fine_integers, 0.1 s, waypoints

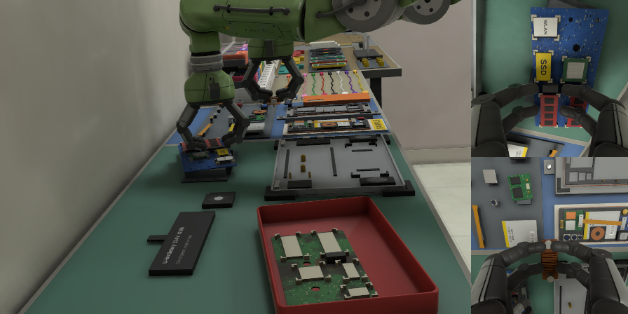R 484 -164 76, 0 -6 -100, -100 1 0, 5, tips 18 -12 130, 18 9 130, -18 16 130, -18 -17 130. L 596 -20 21, 0 1 -100, 97 25 0, 32, tips 18 24 130, 18 -23 131, -18 -24 130, -18 23 131. Base. Camera 419 1044 324, 12 -95 -29, -99 -10 -8
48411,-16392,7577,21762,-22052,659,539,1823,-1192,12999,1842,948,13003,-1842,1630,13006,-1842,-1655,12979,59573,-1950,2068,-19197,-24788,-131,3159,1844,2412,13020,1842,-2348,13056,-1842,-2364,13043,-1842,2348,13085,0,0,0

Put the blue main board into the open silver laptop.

48415,-16354,7601,21836,-22133,511,0,1790,221,12050,1642,-1252,11306,-2042,-670,11507,-2042,746,11333,59576,-1967,2099,-19232,-24681,-239,2047,1844,1812,13020,1842,-1848,13056,-1842,-1864,13043,-1842,1848,13085,-45,40,1
